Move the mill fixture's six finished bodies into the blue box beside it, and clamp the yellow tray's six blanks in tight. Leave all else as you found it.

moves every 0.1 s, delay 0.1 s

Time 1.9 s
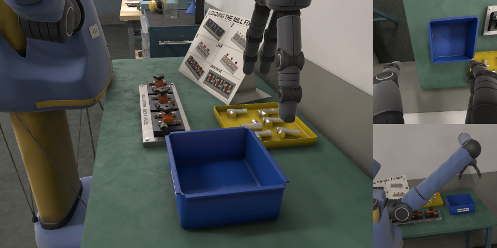C528 R529545362500600500499500600152t500408677i515590678m485590678e420454383

R499498501
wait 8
Rt500501500i500499500m500499500
Rt500509500i500491500m500491500e503499501
Rt500512500i500488500m500488500e503496504
Rt500511499i500489499m500489499
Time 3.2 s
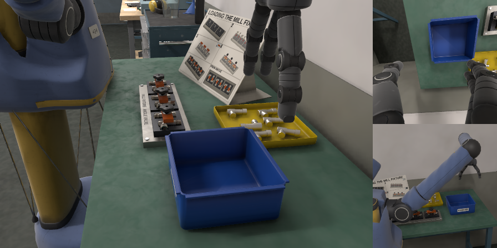C528 R529545362500600500499500600147t500414677i515584679m485584679e420453383

Rt500508499i500490499m500490499
Rt500506500i500489500m500489500
Rt500506500i500488500m500488500
Rt500506500i500488500m500488500
Rt500507500i500488500m500488500
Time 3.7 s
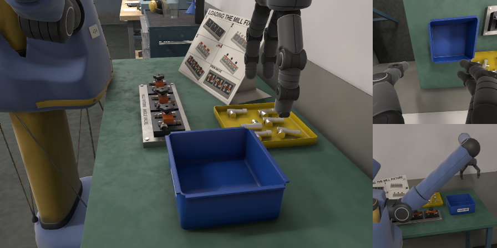C528 R529545362500600500499500600115t500427677i515565678m485565678e420452384

R498497502t500508500i500488500m500488500
R497496503t500509500i500488500m500488500
Rt500509500i500488500m500488500
Rt500509500i500488500m500488500
Rt500510500i500488500m500488500
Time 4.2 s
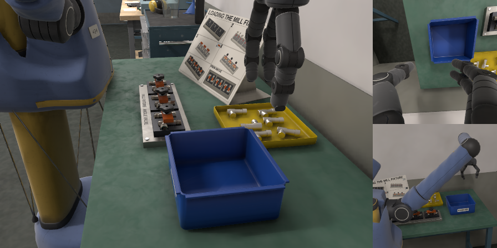C528 R528544362500600500499500600084t500440677i515547678m485547678e419452384

Rt500510500i500488500m500488500
Rt500511500i500495500m500495500
Rt500512500i500495500m500495500
Rt500512500i500496500m500496500
R499499501i500499500m500499500
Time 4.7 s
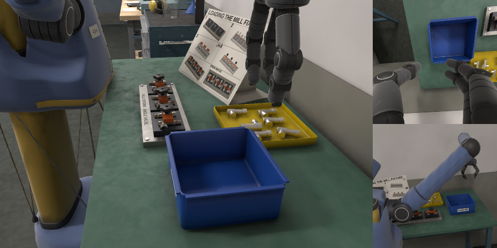C528 R529544362500600500499500600055t500457677i515535678m485535678e420452384

Rt500506499i500493499m500493499
Rt500504500i500499500m500499500e503500497
Rt500506499i500496499m500496499
Rt500502500i500502500m500502500e503498495
Re503499494
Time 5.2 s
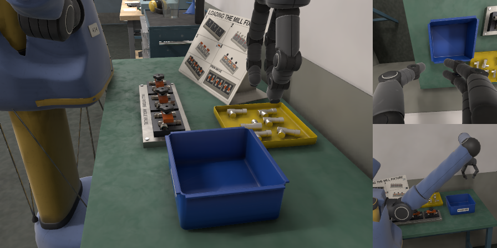C528 R529544362500600500499500600040t500467676i515530677m485530677e420451384

Re503497494
Re503499494
Re502498494
Re502497493
Re503496493
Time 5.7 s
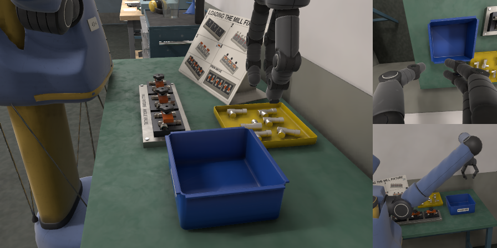C528 R529544362500600500499500600042t500467676i515532678m485532678e419449382

Re503495492
Re503495492
Re503495492
Re503495492
Re503494492
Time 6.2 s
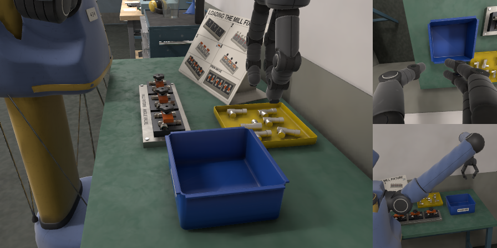C528 R529544362500600500499500600043t500467676i515532678m485532678e420445379

Re503493492
Re503493491
Re503493491
Re504493491
Re504493492
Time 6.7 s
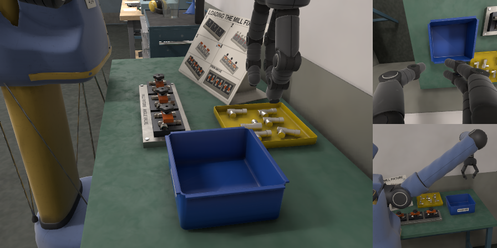C528 R529544362500600500499500600043t500467676i515532678m485532678e420440375

Re504493492
Re504493493
Re504493493
Re504493493
Re504493493
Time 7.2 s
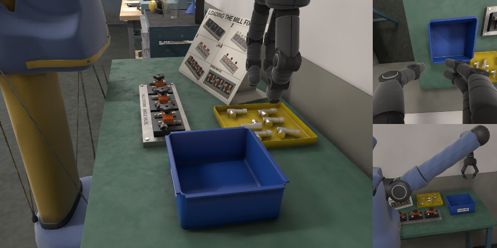C528 R529544362500600500499500600043t500467676i515532678m485532678e421434372

Re504493493
Re504492494
Re505492494
Re505492494
Re505492494
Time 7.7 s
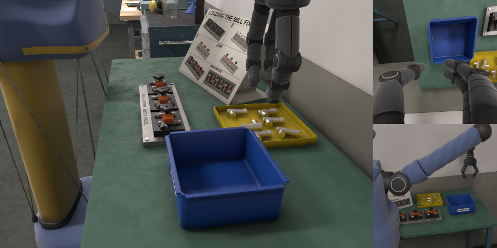C528 R529544362500600500499500600043t500467676i515532678m485532678e422429369

Re505492494
Re505492494
Re506492495
Re505492495
Re506492495
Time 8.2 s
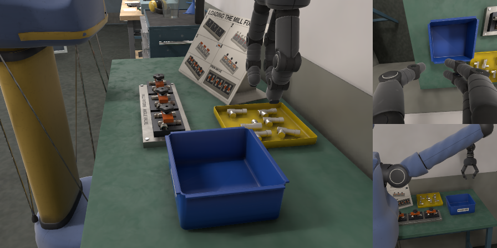C528 R529544362500600500499500600043t500467676i515532678m485532678e424423366

Re506491495
Re506491496
Re506492496
Re506492496
Re506491496
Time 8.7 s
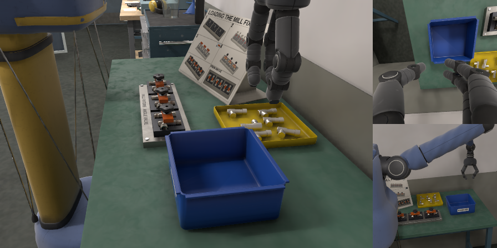C528 R529544362500600500499500600043t500467676i515532678m485532678e426417364

Re507491497
Re506492497
R498498502e506493497
R499497502e506492497
Re508491498
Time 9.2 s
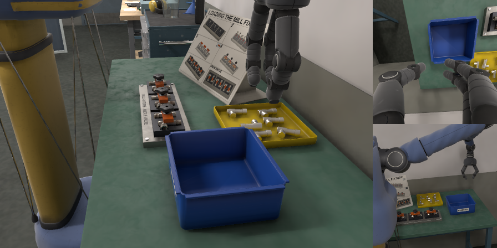C528 R529544362500600500499500600043t500467676i515532678m485532678e429411363

Re507492498
Re506494498
Re505496498
Re505496499
Re505496499
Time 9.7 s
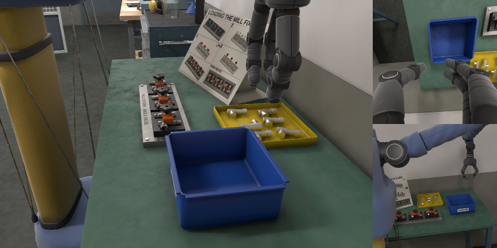C528 R529544362500600500499500600043t500467676i515532678m485532678e431406362

hold
Re505497499
hold
R499496501e505497500
Re504500500
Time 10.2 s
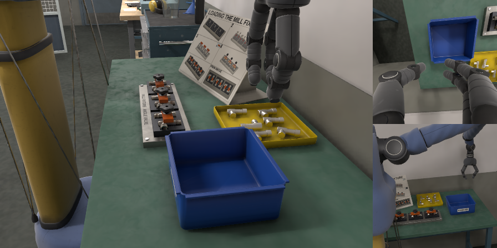C528 R529544362500600500499500600043t500467676i515532678m485532678e433403362

hold
hold
hold
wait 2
R499498501 B500501500
R499498499 B499502500
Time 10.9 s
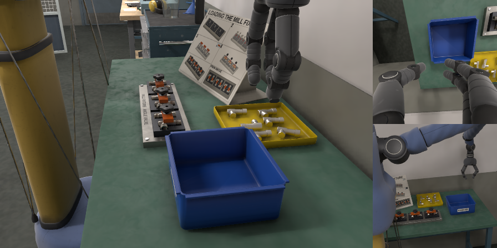C528 R529544362500600500499500600043t500467676i515532678m485532678e433402362

R500497498 B499503500
R500497497 B498505500
R501498496 B498506500
R501498495 B497507500
R502498493 B497508500
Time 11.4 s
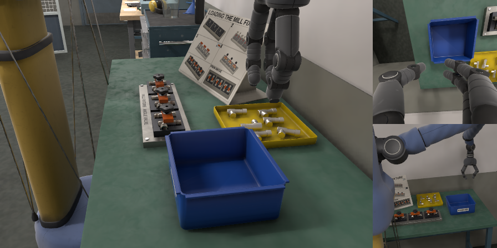C528 R529544362500600500499500600043t500467676i515532678m485532678e433402364

R502498492 B497509500
R502498492 B497510500
R502498492 B496510500
R502497491 B496510500
R502497491 B497510500
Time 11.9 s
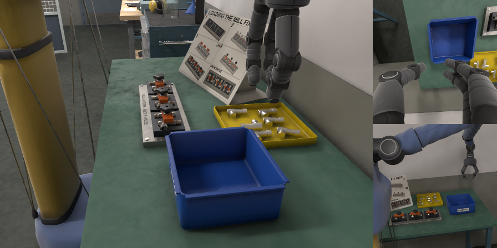C528 R529544362500600500499500600043t500467676i515532678m485532678e433402369

R502498492 B497510500
R503499492 B497510500
R502498493 B497509500
R501497494 B497508500
R500498494 B497507500
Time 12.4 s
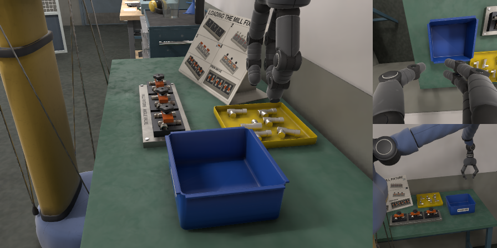C528 R529544363500600500499500600043t500467676i515532678m485532678e433402375

R500498495 B498505500
R500498497 B499504500
B499503500
R499499500
hold
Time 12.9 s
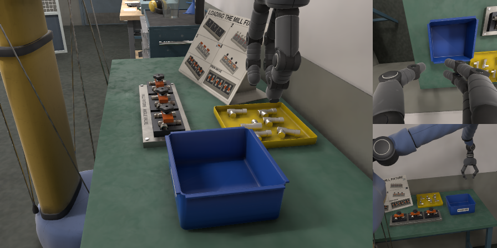C528 R529544363500600500499500600043t500467676i515532678m485532678e433402378

hold
hold
hold
hold
hold
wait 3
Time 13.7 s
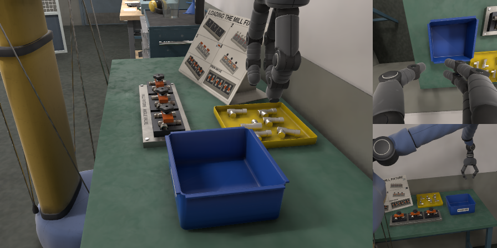C528 R529544362500600500499500600043t500467676i515532678m485532678e433402378

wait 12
R498498501
R497498500500501500500
R496498500
R496497500500502500500
R495497500499502500500
R494497499499502500500
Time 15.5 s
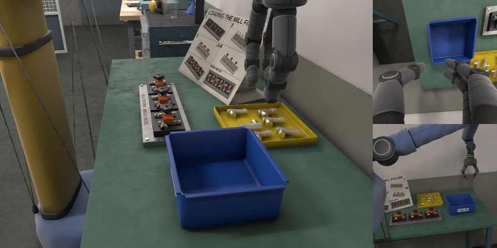C528 R528544362500600500501500600043t500467676i515532678m485532678e432403378

R494497499500502500500e501501500
R493497499500503500500e502499501
R492498499499504500500
R491498498499504500500
R491497498500504500500
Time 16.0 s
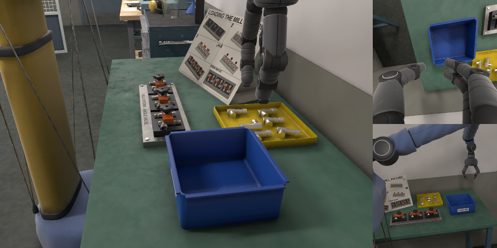C528 R525544361500600499507501600043t500467676i515532678m485532678e429402377

R490497498500504500500e499501499
R490498498499505500500e499500500
R490497498499505500500e498501499
R488499498500506501500e497503498
R488498498500506500500e496502498
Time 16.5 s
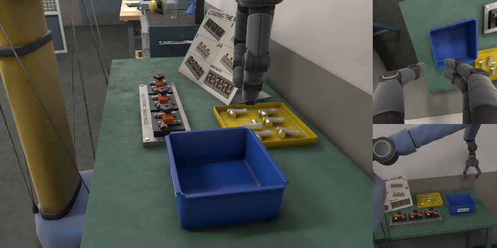C528 R520543359500600498515502599043t500467676i515532678m485532678e425402376

R487499498500506500500e495503498
R487499498499506500500e495503498
R486499498499506501500e496503498
R486499499500507500500e495505497
R485500499500507500500e493505497
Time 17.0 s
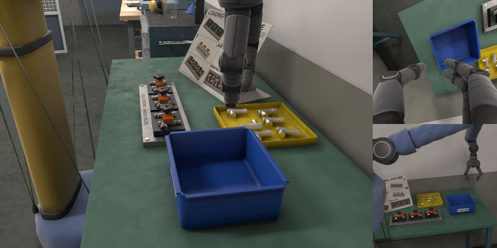C528 R514544357499600498526503596043t500467676i515532678m485532678e420402375

R485501499500507500500e493505497
R485501500500508501500
R485501500500508501500
R484502501500508501500
R484502502500508500500
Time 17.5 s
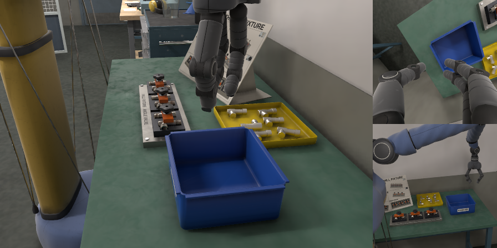C528 R507545356498600498540502592043t500467676i515532678m485532678e414403373

R484503503500508500500e492505497
R484504503500509500500e493506497
R484504504500509501500e492509496
R484505505500509501500e491512495
R484505505500509501500e491510496
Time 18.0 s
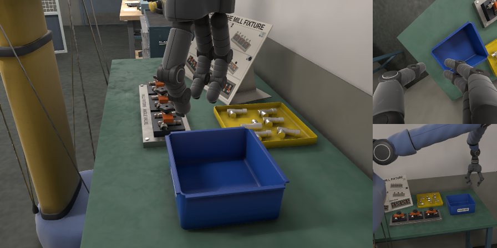C528 R499548357498600499554502584043t500467676i515532678m485532678e407405371

R485506506500509500500e491511496
R485506508501509500500e490515495
R485506509501509501500e490515495
R485507510501509501500e491516495
R486508510501509501500e491516495
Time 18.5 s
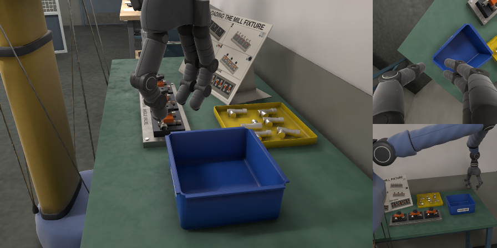C528 R491553361497600500567502574043t500467676i515532678m485532678e401409369

R487508511501509501500e491517495
R487509513501509501500e493516496
R488508514500508501500e492517496
R489508514500508501500e493517496
R490509515501509501500e491519495
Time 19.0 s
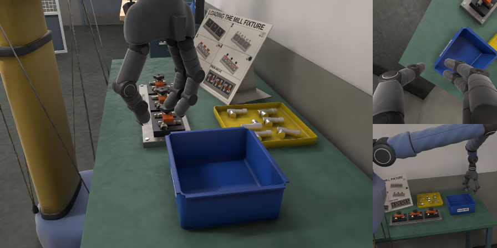C528 R485558366496600502578502562043t500467676i515532678m485532678e396414368

R490510516502509501500e494518496
R491509517501508501500e493519496
R491509518501508501500e495517497
R493509520501508501500e496517497
R493509519501508501500e496518497
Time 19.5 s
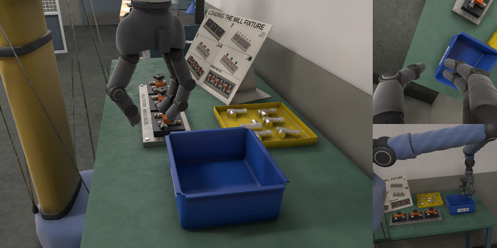C528 R481564375495600505587502549043t500467676i515532678m485532678e391421366

R494508520501508501500e496518497
R494508521501508501500e497517497
R495508521501508501500e500517498
R496507521501508501500e499516498
R496508523501507501500e499517498
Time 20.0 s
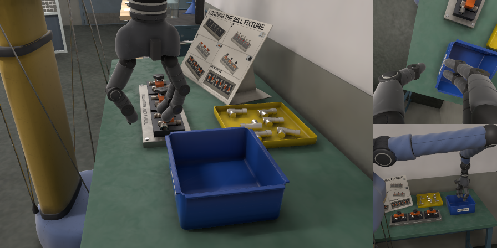C528 R478569385494600507593503536043t500467676i515532678m485532678e390428365

R498506523501507501500e500515498
R498506523501507501500e504513499
R498505522501507501500e503513499
R498505523501506501500e503514499
R499504523500506501500e504514499
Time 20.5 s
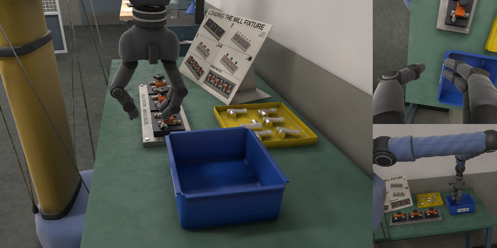C528 R478573397494599510597504524043t500467676i515532678m485532678e390436364

R500503523500506501500e506513499
R500503523500506501500e506512499
R500503523500506500500e506510500
R500502522500506500500e505509499
R500501522501505501500e507509500
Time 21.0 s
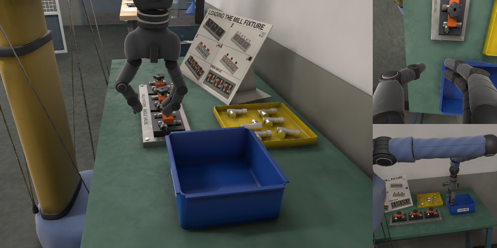C528 R478576408494599510599505513043t500467676i515532678m485532678e393442364

R500501522500505501500e508509500
R501500521500505500500e508509500
R501499521500505500500e507508500
R501499520500505500500
R501499520500504501500
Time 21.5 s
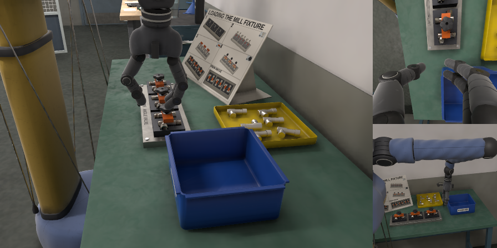C528 R479576419494599511600506503043t500467676i515532678m485532678e396447364

R501498519499504501500
R501497518499504500500
R501497517499504500500
R500497517499504500500e507503500
R501497516499504500500e508502500
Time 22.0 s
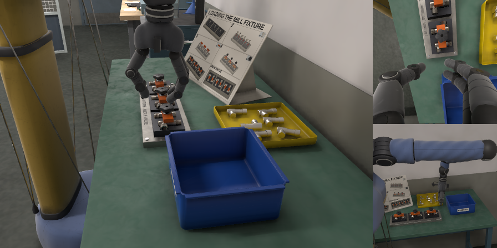C528 R480576428494599510600507496043t500467676i515532678m485532678e401451365

R501496515499504500500
R501496515499504500500e508503500
R500496514499504500500
R501495513499503499500e508499500
R500496513499503500500e510496500
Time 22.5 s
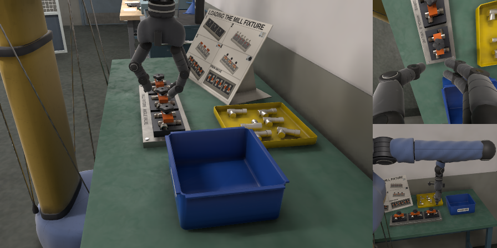C528 R481575435495599509599506488043t500467676i515532678m485532678e406452365

R501494513498503499500e510495500
R501493514498504499500e511495501
R501493515498504499500
R501492514498504500500
R500494511498504500500
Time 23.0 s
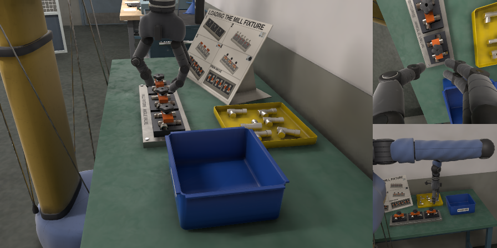C528 R482573440496600507598505483043t500467676i515532678m485532678e410451366

R500495508499503500500
R499495507499502499500e505496501
R499495507499502499500
R500494507499503499500
R499495507498502500500
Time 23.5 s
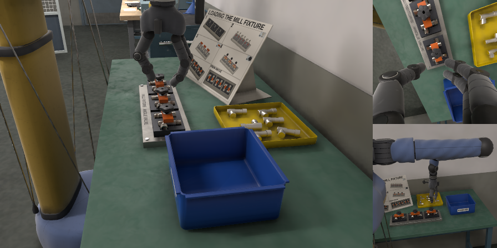C528 R483571444498600505597503478043t500467676i515532678m485532678e415450367

R500496506498502500500
R500496506499502499500e504496501
R499495505499502499500
R499495505499502499500
R499496504
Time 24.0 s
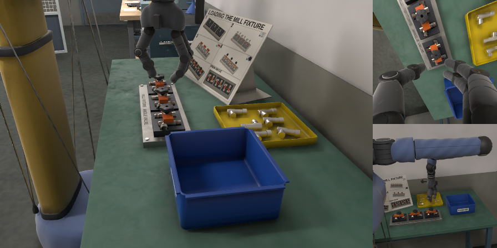C528 R483569446499600502596502474043t500467676i515532678m485532678e418449367

R500496504499501500500
R500496503499502500500
R499497503e500496499
R499497503499501499500
R499496503
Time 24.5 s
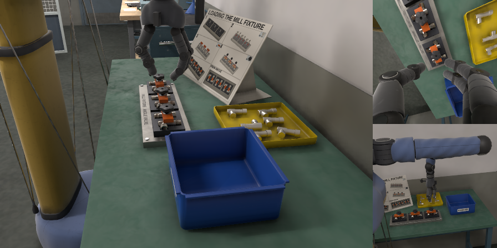C528 R483568447499600501596501471043t500467676i515532678m485532678e420448368

R499497503
R499497502500501500500
R499498502
R499498502
R499498502499500500500
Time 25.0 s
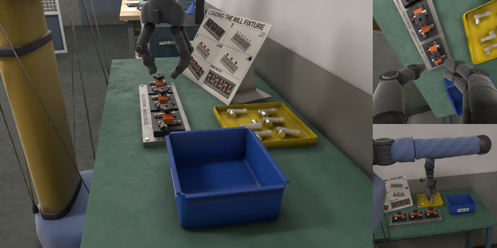C528 R483567448500600501595500470043t500467676i515532678m485532678e421448368

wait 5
R499499501
hold
hold
hold
R499508501500502500500
R499518501500505499500
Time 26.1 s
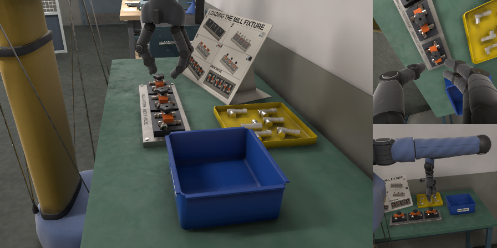C528 R483567448500600500595500470043t500467676i515532678m485532678e422448368

R498528501500507499500
R498533501500508500500e507506502
R499529501500507500500e506505501
R500520501500506499500e502505501
R498511502e497504499
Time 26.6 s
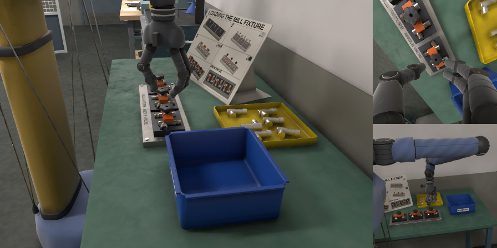C528 R483582448499600500591500459043t500467676i515532678m485532678e426451369

R498505502500502499500e496501498
hold
hold
hold
hold
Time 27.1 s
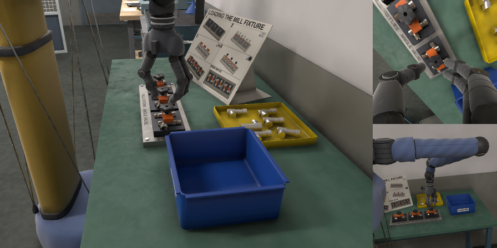C528 R483585448500600500590500456043t500467676i515532678m485532678e427452370

hold
R501505501500501500500
R502511502
R502514502500501500500
R501513502500501500500
R500511501
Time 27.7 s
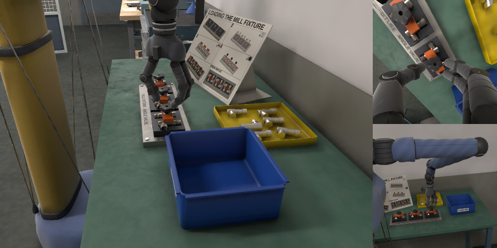C528 R484590448500600500589500455043t500467676i515532678m485532678e429453370

R499509501
R499505501
R499503501t500503500i500497500m500497500
Rt500504500i500496500m500496500
Rt500504500
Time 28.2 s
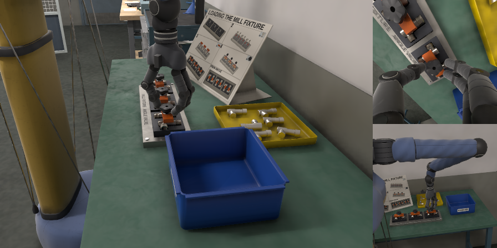C528 R484594448500600500589500454042t500467676i515531678m485531678e431455371

Rt500499500i500496500m500496500
Rt500498500i500496500m500496500
Ri500496500m500496500
Ri500496500m500496500
Ri500496500m500496500
Ri500496500m500496500
Ri500501500m500496500
Rt500509498i500495498m500495498
